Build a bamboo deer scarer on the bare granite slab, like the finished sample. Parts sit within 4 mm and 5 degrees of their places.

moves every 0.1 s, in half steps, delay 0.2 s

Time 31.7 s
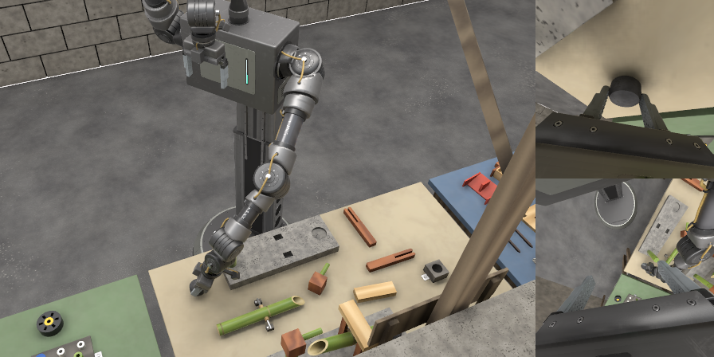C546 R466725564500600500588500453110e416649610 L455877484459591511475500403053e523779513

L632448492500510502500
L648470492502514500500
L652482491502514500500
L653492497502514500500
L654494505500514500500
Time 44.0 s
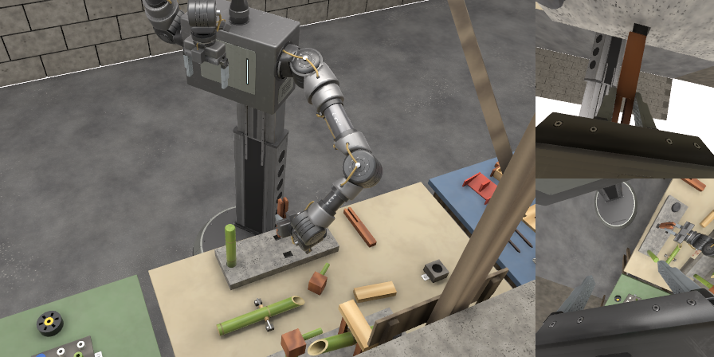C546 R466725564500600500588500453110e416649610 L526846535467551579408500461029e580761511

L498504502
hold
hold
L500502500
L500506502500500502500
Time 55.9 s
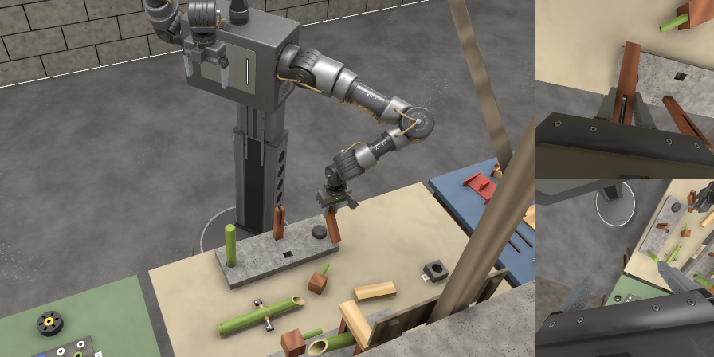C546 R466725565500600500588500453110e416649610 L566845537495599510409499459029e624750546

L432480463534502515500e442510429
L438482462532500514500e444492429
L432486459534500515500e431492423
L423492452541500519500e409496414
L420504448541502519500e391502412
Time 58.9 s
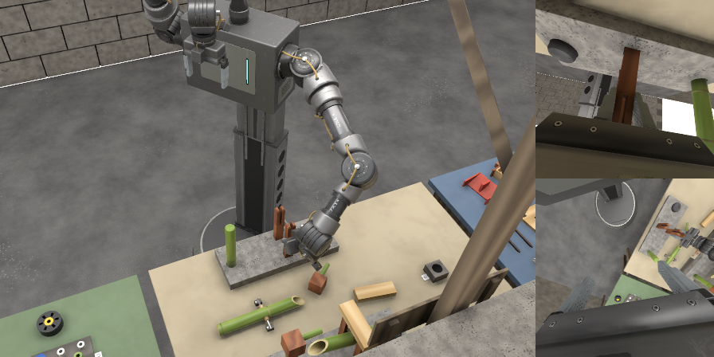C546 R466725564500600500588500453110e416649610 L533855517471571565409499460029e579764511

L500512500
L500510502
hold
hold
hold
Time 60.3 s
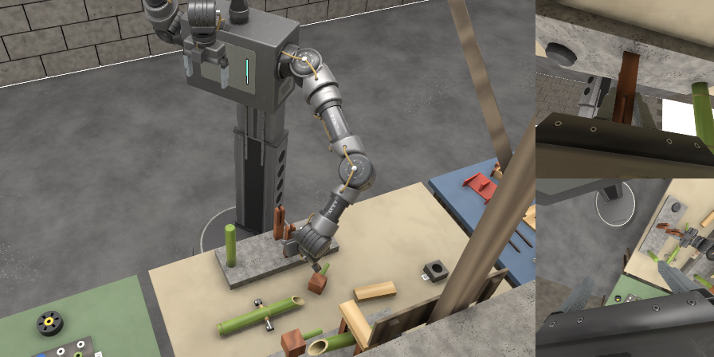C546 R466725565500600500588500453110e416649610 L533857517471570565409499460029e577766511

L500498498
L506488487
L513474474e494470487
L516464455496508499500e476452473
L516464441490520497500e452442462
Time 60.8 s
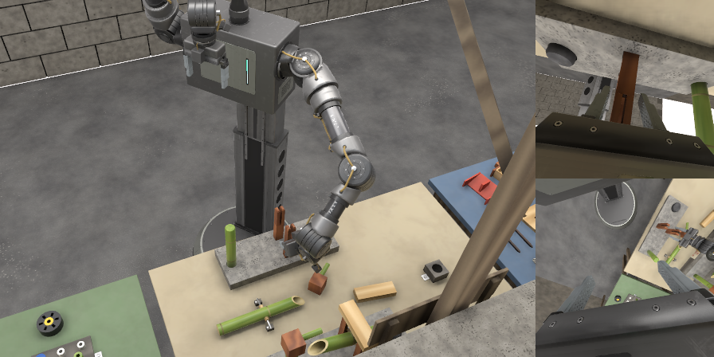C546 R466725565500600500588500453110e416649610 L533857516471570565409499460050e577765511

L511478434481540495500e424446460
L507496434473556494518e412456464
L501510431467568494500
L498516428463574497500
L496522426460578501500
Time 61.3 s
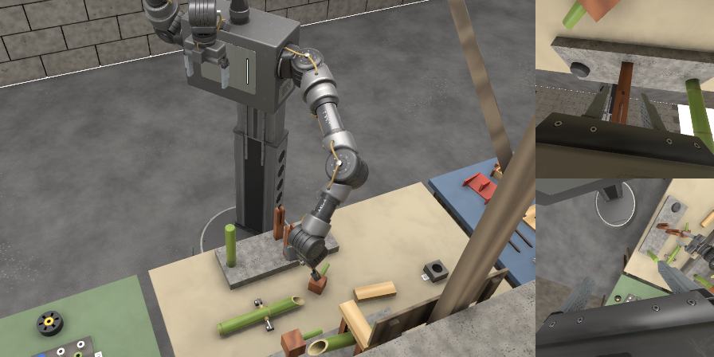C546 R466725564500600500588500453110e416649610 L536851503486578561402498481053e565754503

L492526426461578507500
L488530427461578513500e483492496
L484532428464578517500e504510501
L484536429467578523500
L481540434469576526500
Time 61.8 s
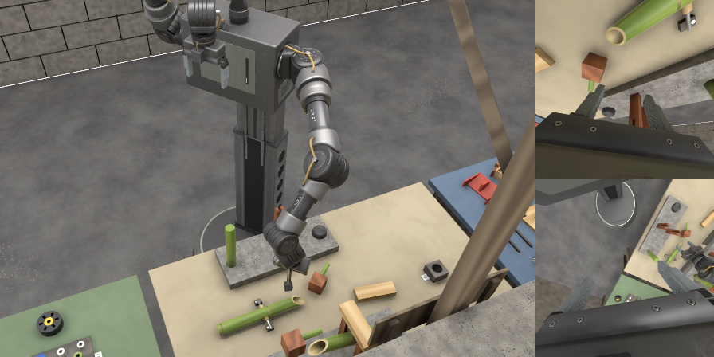C546 R466725565500600500588500453110e416649610 L535856485514593534409498542068e552749500

L482542444476570528500
L482546454479564525500
L488548469487546520500e520536511
L491546481492530513500
L497532492497514508500
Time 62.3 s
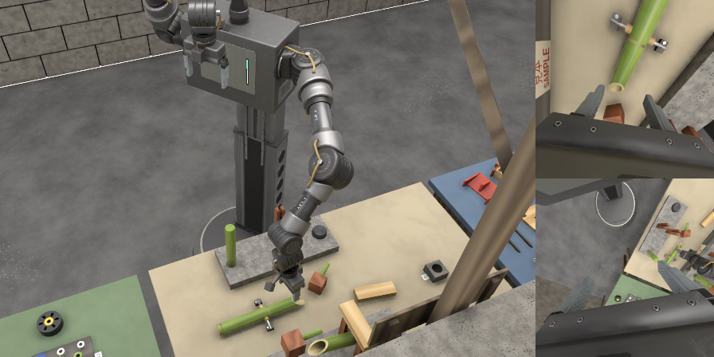C546 R466725565500600500588500453110e416649610 L531865471506600505449499586068e556752501

hold
hold
hold
hold
L500500500
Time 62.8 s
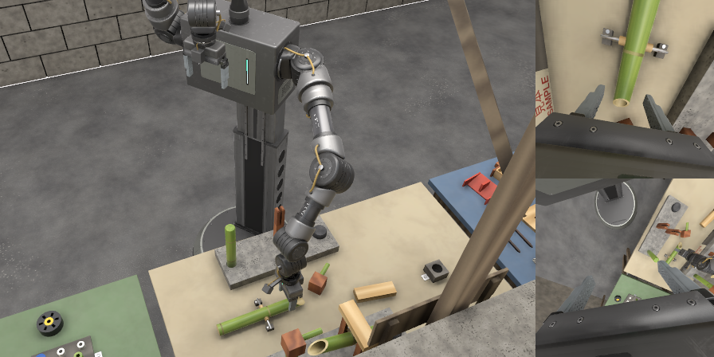C546 R466725564500600500588500453110e416649610 L530872468500600501461499592068e557757502

L500514500
L500540498498500498500
L498562498
L498568498
L498554500498500500460
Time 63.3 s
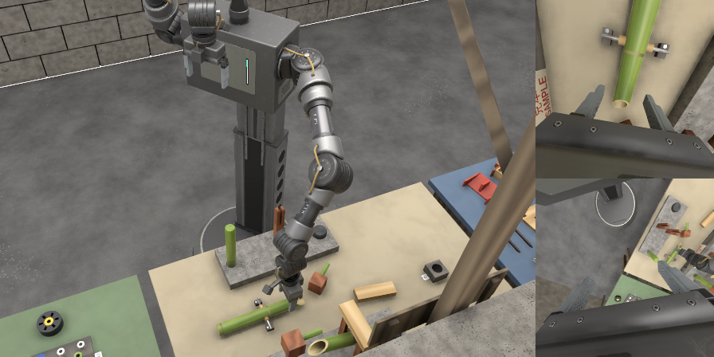C546 R466725565500600500588500453110e416649610 L530874468500600501461499592068e555759503

L500532500498500500460
L500510500500500500460
L500502500500500500460
hold
hold
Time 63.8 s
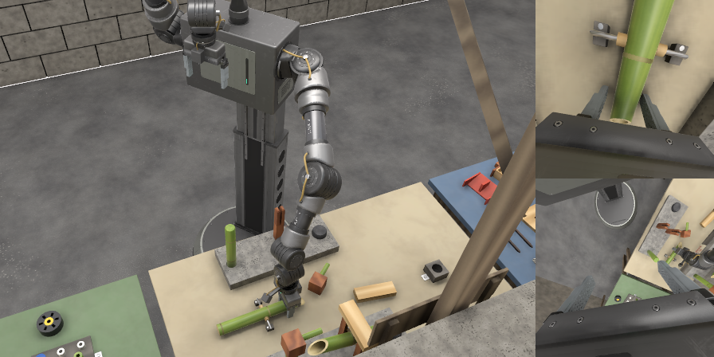C546 R466725564500600500588500453110e416649610 L530885468500600500461500592043e549769505

hold
hold
hold
L500474502500496500500
L499450508500490498500
L493422519500470498500
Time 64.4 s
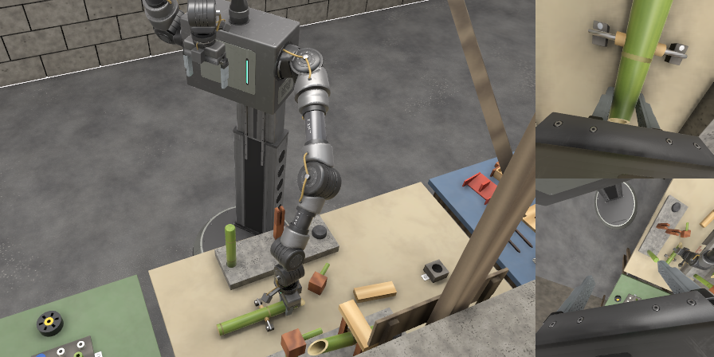C546 R466725565500600500588500453110e416649610 L530885468500600500461500592037e549769505

L489412536502448498500
L486412542504426497500
L484420547506414497500
L484430547508410497500
L482432547508410497500
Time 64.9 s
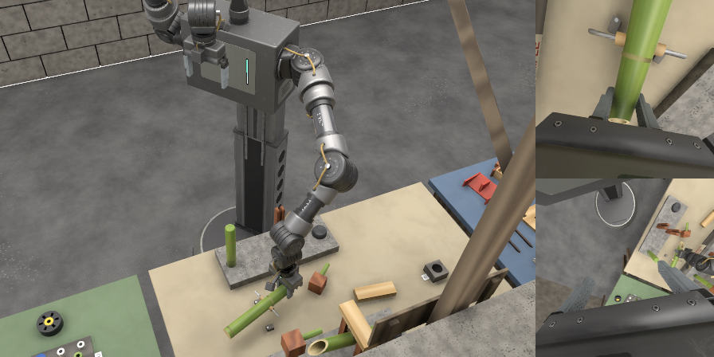C546 R466725565500600500588500453110e416649610 L527865475503600502425501566037e562755503

L482434549510410497500e529476502
L481432551508408499500e531474502
L481432551508408501500
L479432551508408501500
L481434549508408503500
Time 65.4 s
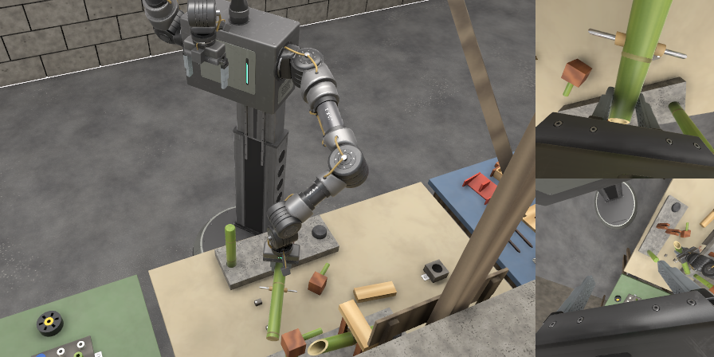C546 R466725564500600500588500453110e416649610 L524851485501600509400501504037e568751503

L481434549508408503500
L479434549507408505500
L477434550507410505500
L477436550505410507500
L477438550505408507500e541482517
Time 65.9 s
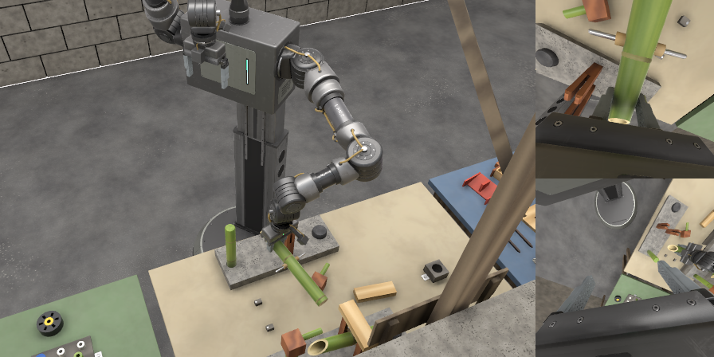C546 R466725564500600500588500453110e416649610 L519835497490599512425500434037e579747506

L475442554503408508500e534480513
L473446556503408508500e523484509
L474464560501412508500e508494503
L476486558501416508500e492506497
L480524547499428506500e479524493
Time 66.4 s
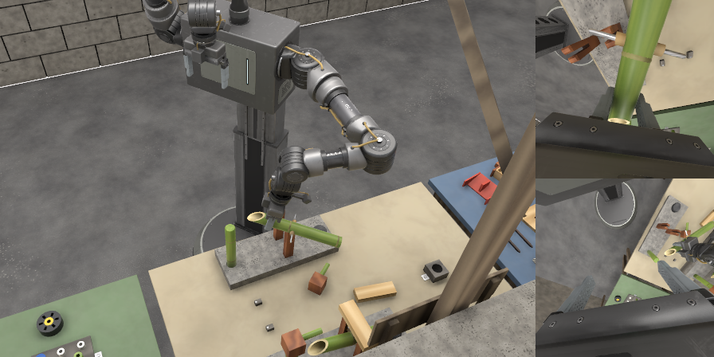C546 R466725564500600500588500453110e416649610 L513821509478597502491500400037e587743510

L486554532499440504500e475542493
L492564517500460502500e482546498
L497552506500480502500e490534503
L500528502500494500500
hold
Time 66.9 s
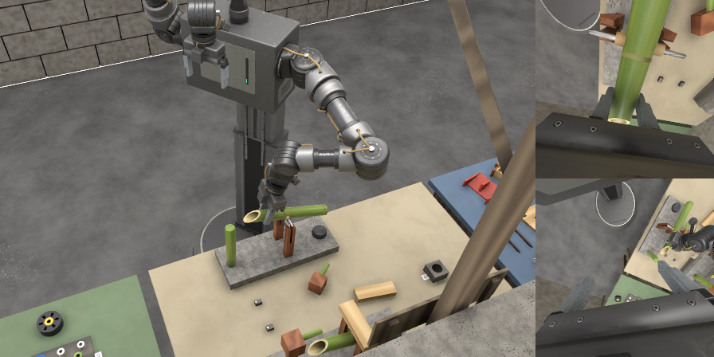C546 R466725564500600500588500453110e416649610 L510829518475596489539500408037e584749509

L500500502
hold
hold
hold
L500500500502500498500
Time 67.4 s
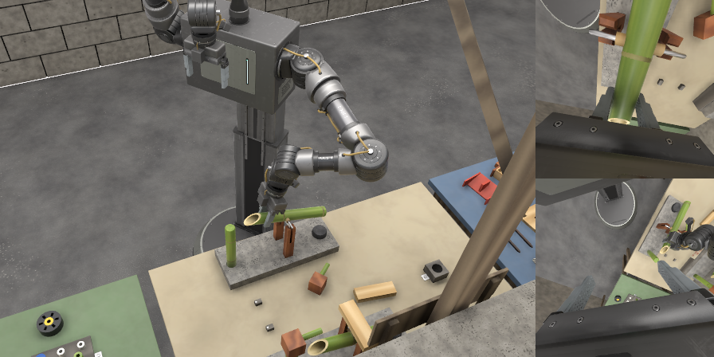C546 R466725565500600500588500453110e416649610 L510832518475596489540500408037e584751509

L502504502504500497500
L502508502505500495500
L502512502
L500512500
L500512502
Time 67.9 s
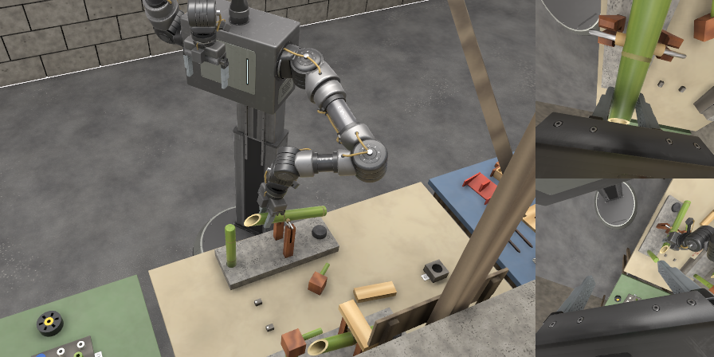C546 R466725565500600500588500453110e416649610 L510833518477597491540501408037e584752509

L500512500
L502512500
L502512500
L500508502
L500504502
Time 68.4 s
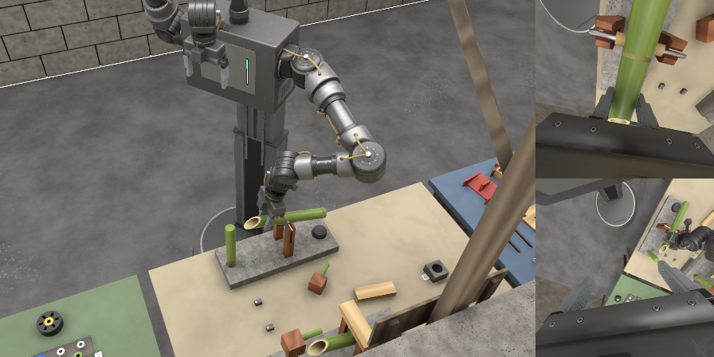C546 R466725564500600500588500453110e416649610 L510836518477597491540501408037e583753509

hold
hold
L500520500
L500542500
L502560502
L502560502500502498500
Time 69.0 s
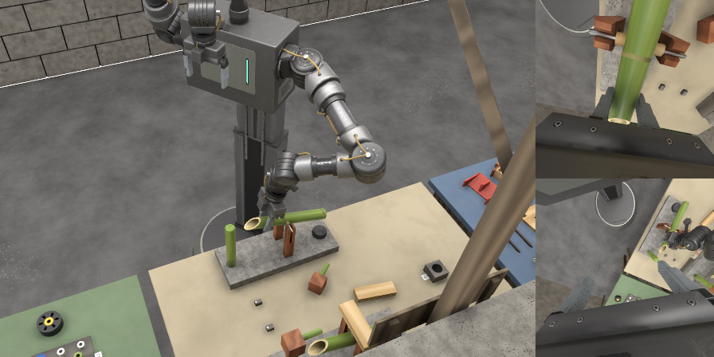C546 R466725565500600500588500453110e416649610 L510838518477597491540501409037e583755510

L502556502
L500548502
L500534502
L500520502
L500508500
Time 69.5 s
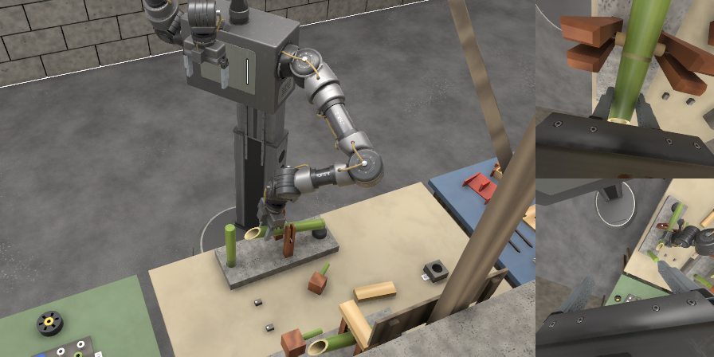C546 R466725564500600500588500453110e416649610 L510852518478597491539501408037e583763513

hold
hold
hold
L500500500500500502521
hold
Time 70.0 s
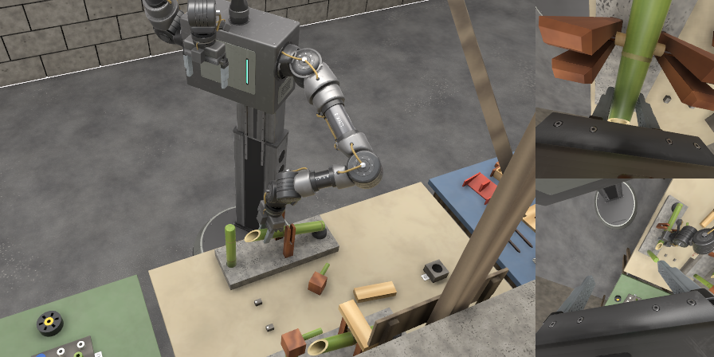C546 R466725565500600500588500453110e416649610 L510854518478597492539501408037e583764513

hold
hold
hold
L500500500
L502488502
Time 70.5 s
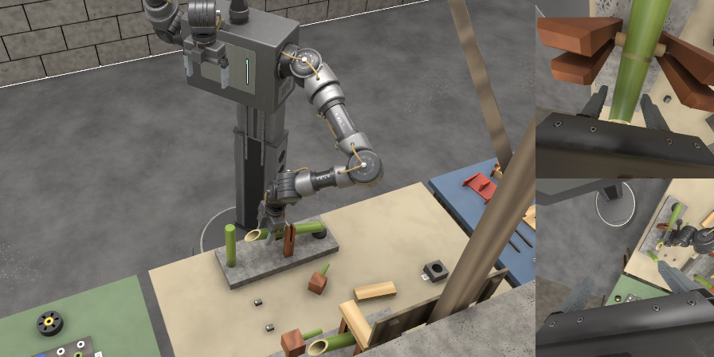C546 R466725564500600500588500453110e416649610 L510854518477597492539502408058e584764513

L509466505
L515436506
L519410505e519440489
L533398504
L553400503498502500500
L579424503498504500518
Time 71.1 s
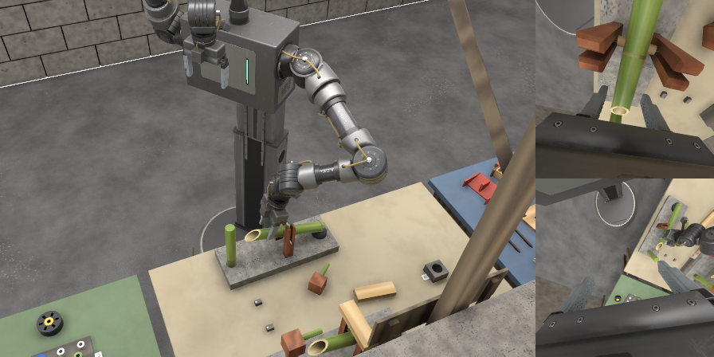C546 R466725564500600500588500453110e416649610 L513844519477597492539501408058e586758513

L603456502498506502500
L623494499501506504500
L635524498501506504500
L640544491499506504500
L639554485497508505500
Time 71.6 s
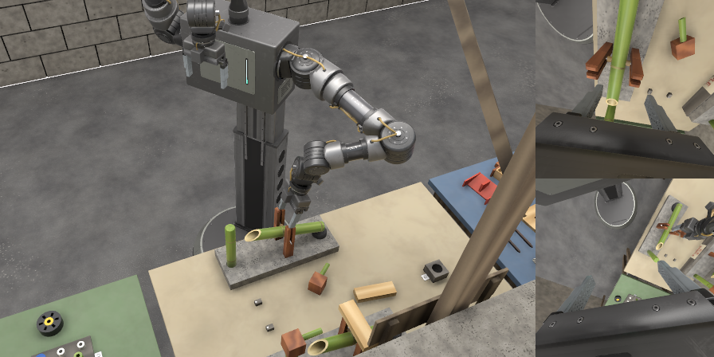C546 R466725564500600500588500453110e416649610 L532829519475597491536501407076e608744524

L634558476497508505500
L633558466499508504500
L629560456499508504500
L626560444497508505500
L622560435496508503500
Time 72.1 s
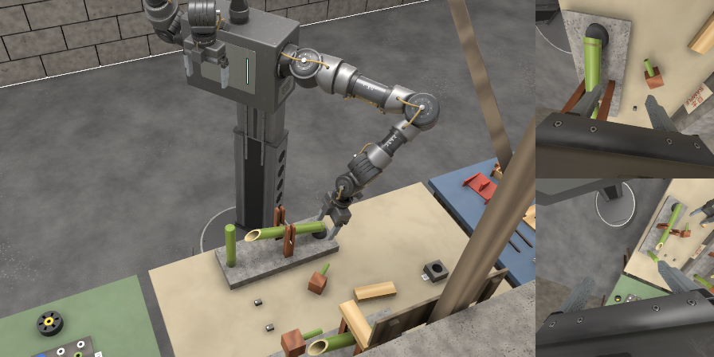C546 R466725565500600500588500453110e416649610 L564841515472596492531501405076e625735545

L617558425498506502500
L610558418498506502500
L605562415498506502500
L594568418498506502500e450576444
L580574424498504502500e435588438
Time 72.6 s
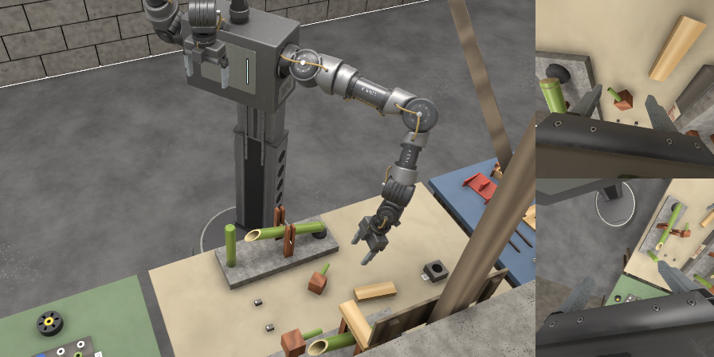C546 R466725565500600500588500453110e416649610 L593855500468594492525501403076e623739543

L554572438e432590449
L527564458498502498500e443584467
L505546481
L497524494
hold
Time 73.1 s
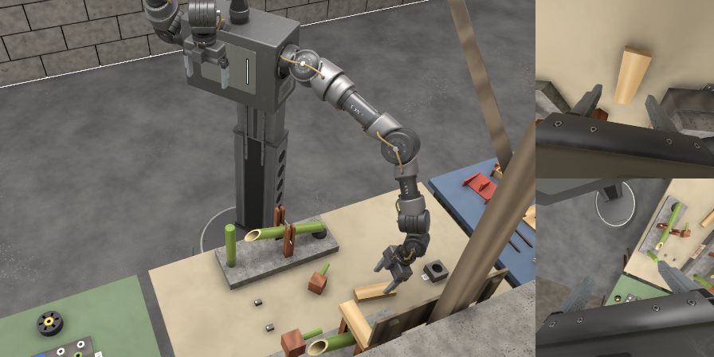C546 R466725564500600500588500453110e416649610 L610873483465594493521500402076e608761531

hold
L500500500
L500504498
L492520497
L483538494
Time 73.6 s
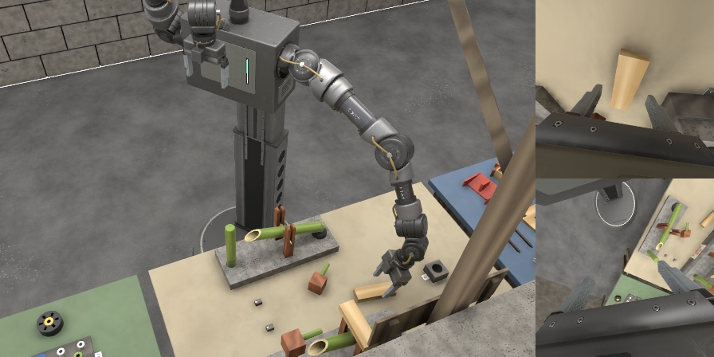C546 R466725565500600500588500453110e416649610 L610875483466594492521500402076e608762530

L479548495
L483544496
L490528497
hold
hold
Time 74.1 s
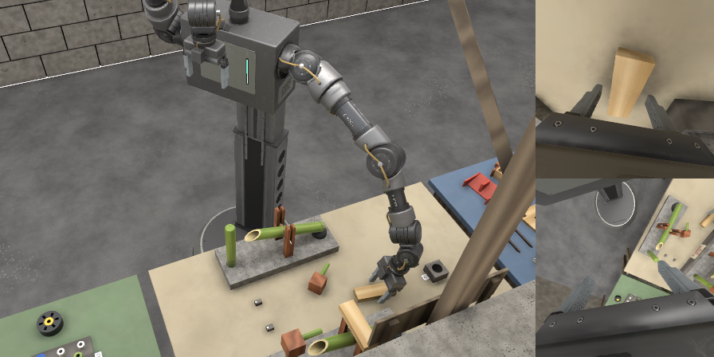C546 R466725564500600500588500453110e416649610 L607883482466594493521500402076e602771530

L500498502500500500460
L500500500500500500460
L498500500500500500460
L498502500500500500466
hold
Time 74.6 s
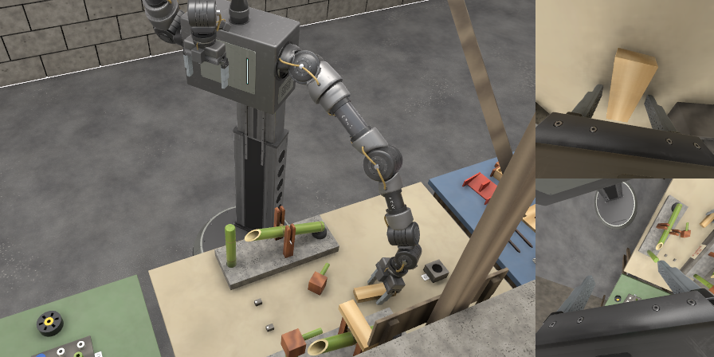C546 R466725565500600500588500453110e416649610 L607884482466594493521500402066e600773530

hold
hold
hold
L498476500
L497450505500502498500
L484416518500512500500
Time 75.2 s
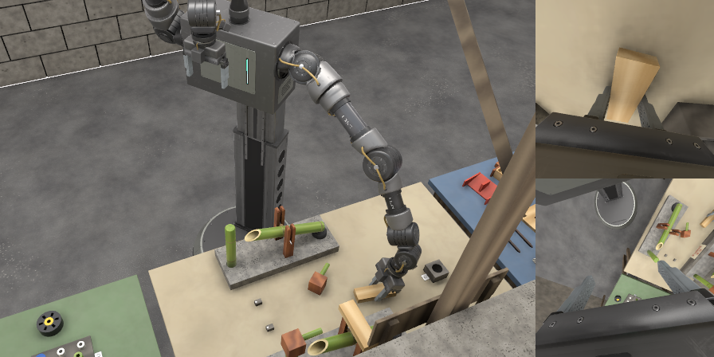C546 R466725565500600500588500453110e416649610 L606884482466594493521500402045e600773530

L465398541502524500500
L443392568502540502500
L427402589502552502500
L415416603502560502500
L408426606500562502500
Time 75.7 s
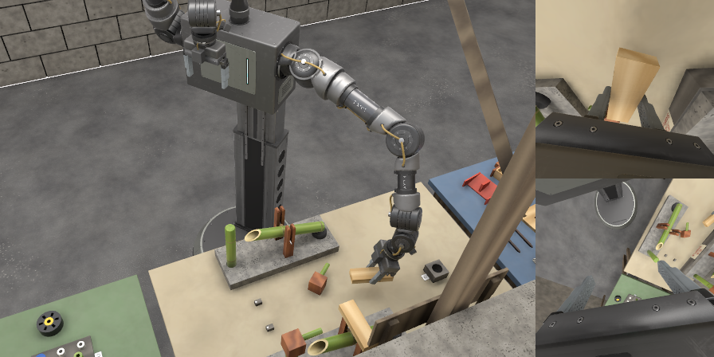C546 R466725564500600500588500453110e416649610 L599864490466594499504500400045e613751532

L401432600502562502500
L395434591502562502500
L386434578502562500500
L380434567502562500500
L374436552502562500500
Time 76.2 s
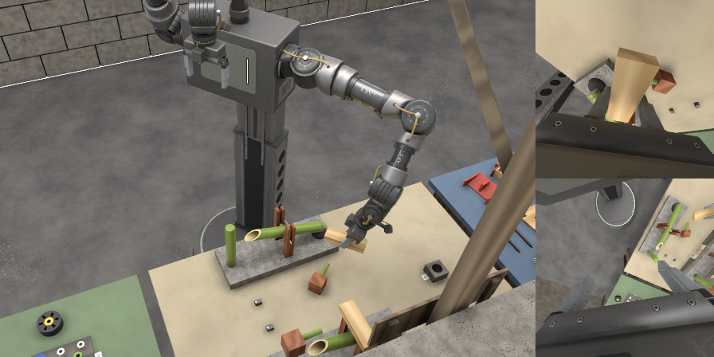C546 R466725565500600500588500453110e416649610 L577847513469594515456500410045e622738540

L370436538502562502500e441510425
L364440527502562502500
L366446520502558500500
L375466517502546500500
L393486513500530500500
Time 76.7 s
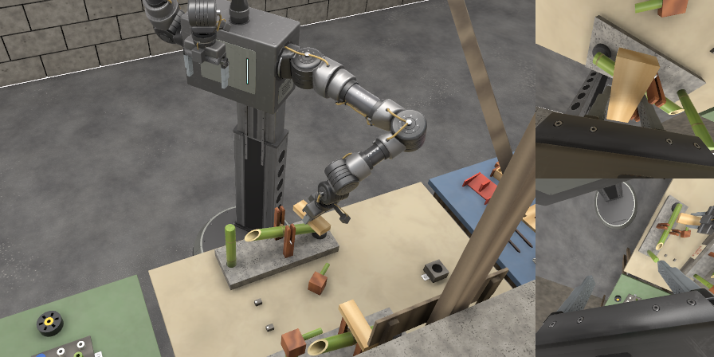C546 R466725565500600500588500453110e416649610 L547832524481594529418500443045e612739528

L427510510500516500500
L462524505500508500500
L488522504
hold
hold
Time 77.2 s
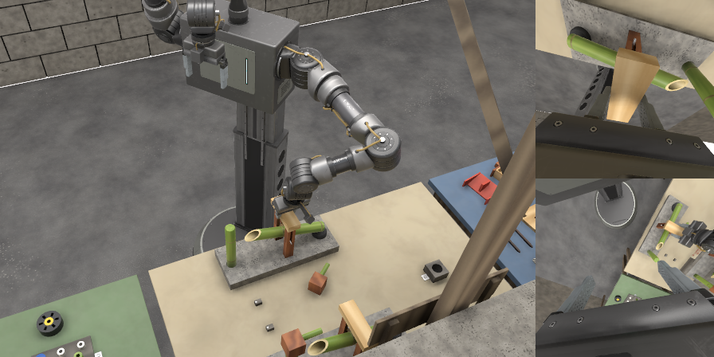C546 R466725564500600500588500453110e416649610 L528832526487594533408501460045e593744513

hold
hold
hold
L500500500
L502504502500500502500
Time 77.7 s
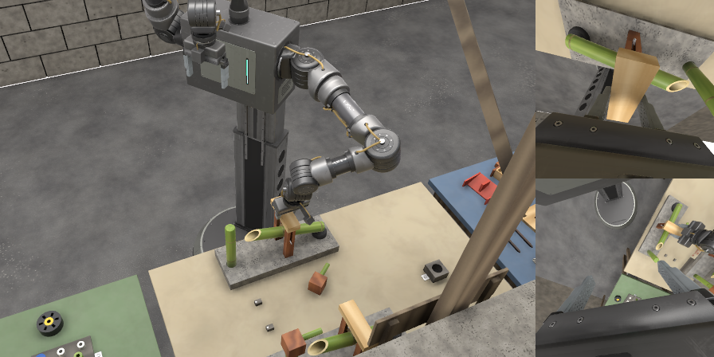C546 R466725565500600500588500453110e416649610 L528833526487594532408501460045e592745513

L502508502
L502512502
L500512502
L500512502
L498512500
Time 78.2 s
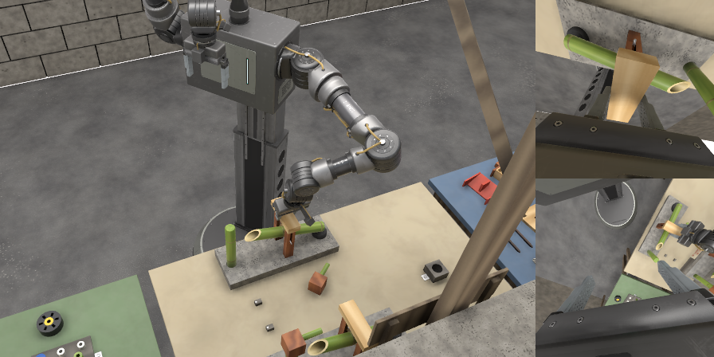C546 R466725565500600500588500453110e416649610 L528834526486594533408500460045e593745513

L500512500
L500514500
L500514500
L500512500
L500506500498500500500
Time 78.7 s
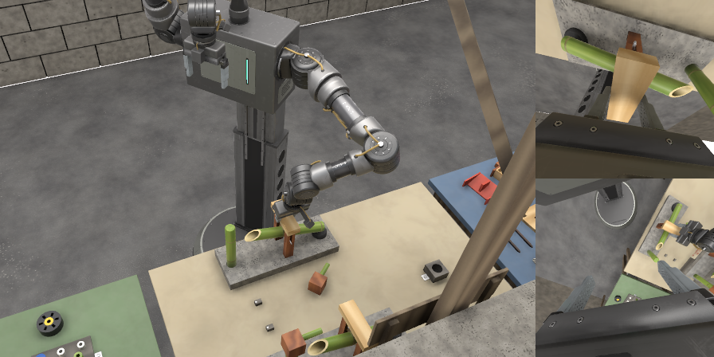C546 R466725565500600500588500453110e416649610 L528838526486594533408500460045e592747513

hold
hold
hold
L500500498500500500500
hold
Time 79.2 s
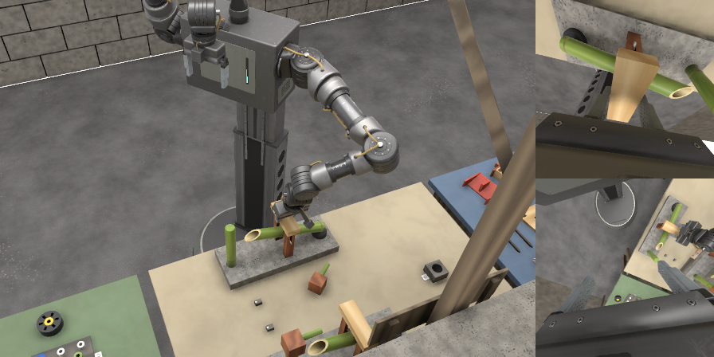C546 R466725565500600500588500453110e416649610 L528838526486594532408500460045e592747513

L500500500
hold
hold
L500500500500500500521
hold
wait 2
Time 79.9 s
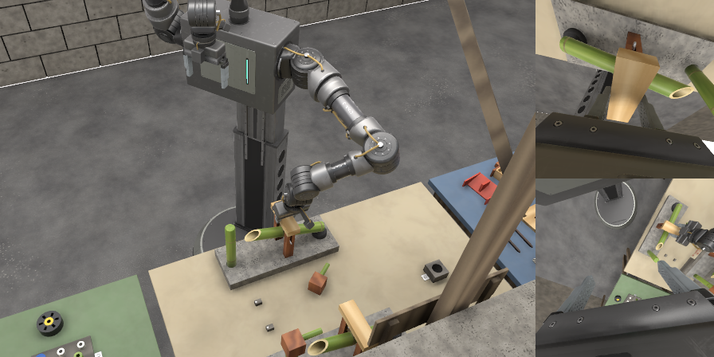C546 R466725565500600500588500453110e416649610 L528838526486594532408500460045e592747513

hold
hold
L500492498
L503476492
L510454483498502500500
L518434469496508499500
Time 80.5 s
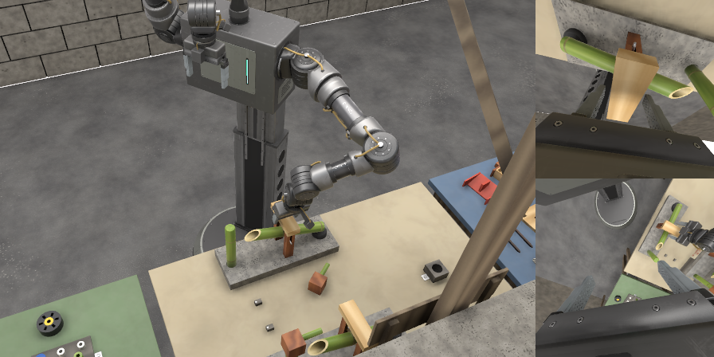C546 R466725564500600500588500453110e416649610 L528837526486594533408500460066e592746513

L534434453494518497500
L552456434489530495500e503452495
L567492416485542496512e499450496
L579528402481552497500e495464497
L581556400477558497500e496488499
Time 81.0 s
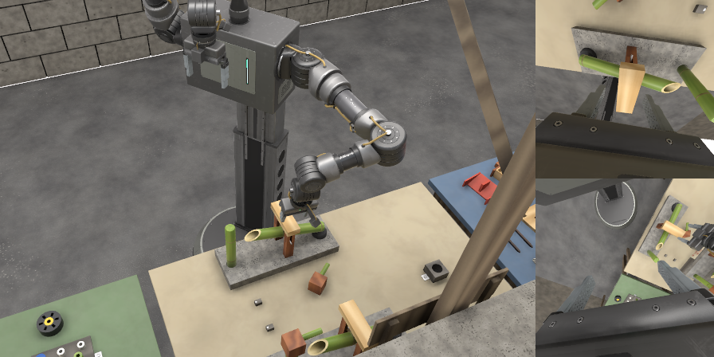C546 R466725565500600500588500453110e416649610 L536825516492595529404500473066e595739514

L578582407476560499500
L567600418476560501500
L554616434476560503500
L538624452476556505500
L522622469478550505500
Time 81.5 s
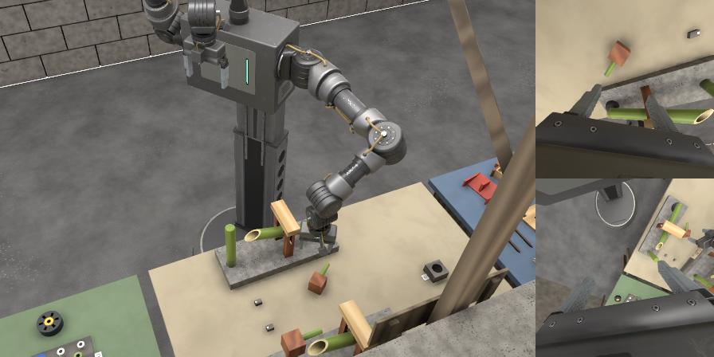C546 R466725564500600500588500453110e416649610 L553842494502599513402499520078e594737513

L511606480484538504500
L505582491490522503500
L502554498494510503500
hold
L498508500
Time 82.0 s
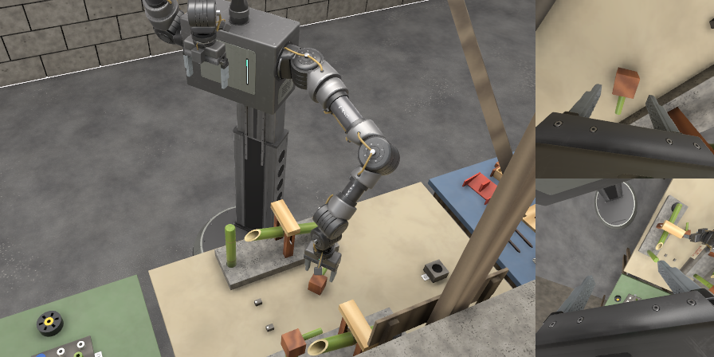C546 R466725564500600500588500453110e416649610 L558866488501600501413500549078e590750512

hold
hold
L498518500
L498536500
L498554502
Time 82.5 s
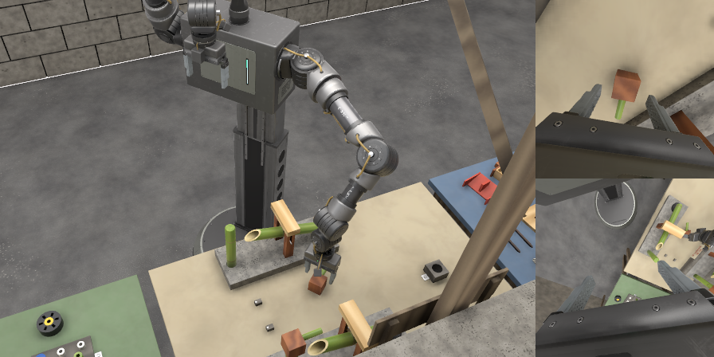C546 R466725565500600500588500453110e416649610 L558868488500600500414500550078e590752513

L498558500500498500500
L498554500
L498540500500498502460
L500524502500500502460
L500510502500500500460
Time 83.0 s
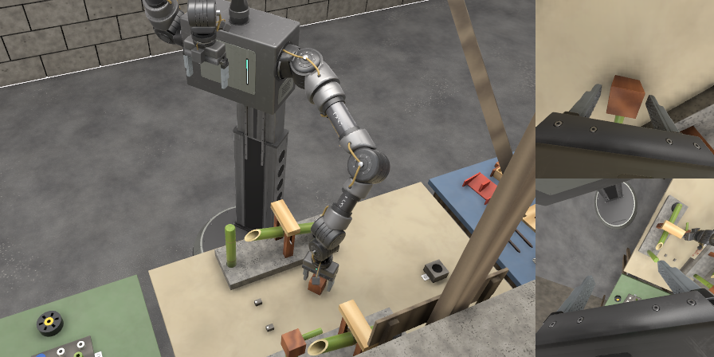C546 R466725564500600500588500453110e416649610 L557881488500600500413500549078e584761512

hold
L500500500500500500471
hold
hold
hold
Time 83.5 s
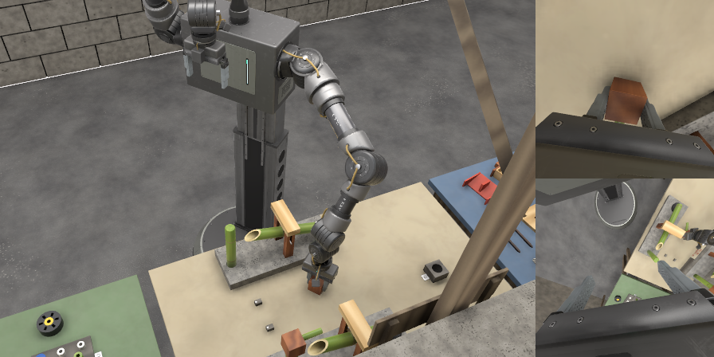C546 R466725565500600500588500453110e416649610 L557882488500600500413500549047e583762512

hold
L500478500
L496452499500502500500
L479418497500506500500
L459398494500512500500
L430390489500518500500
L411392484500524498500e466442470
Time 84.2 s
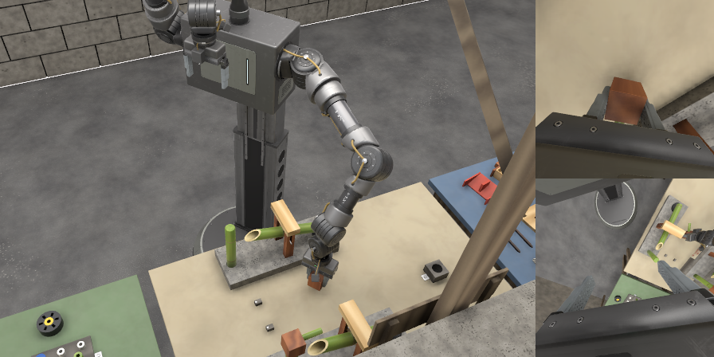C546 R466725564500600500588500453110e416649610 L555872488499600500414500551047e586756512

L393404482502528498500
L384412482502530498500
L377416489502530500500
L377416501500530500500
L381416516500528500500
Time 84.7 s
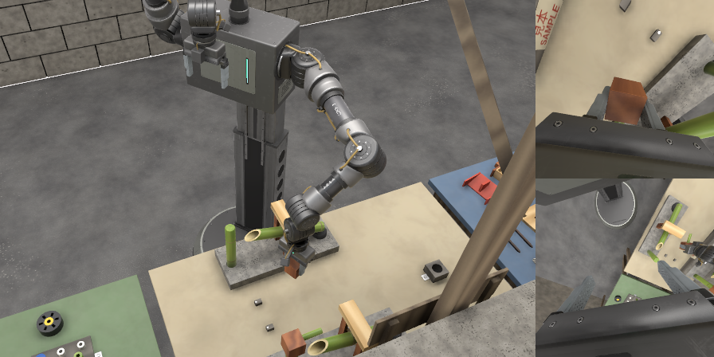C546 R466725564500600500588500453110e416649610 L533849484500600500427500568047e579744506

L383416532500528500500e416450475
L387416546500528500500e418450479
L393418557500530500500e417448487
Re500502502 L398426568500528500500
L401432572500526500500e412448494
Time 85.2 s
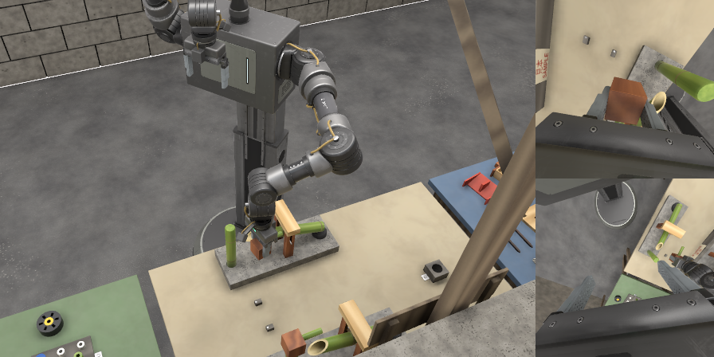C546 R466725565500600500588500453110e416648609 L505829490500600500445500583047e560733499

L414456568500520500500e409456500
L429476556500514500500e420468503
L455506539
L475520522502502500500
L493522507
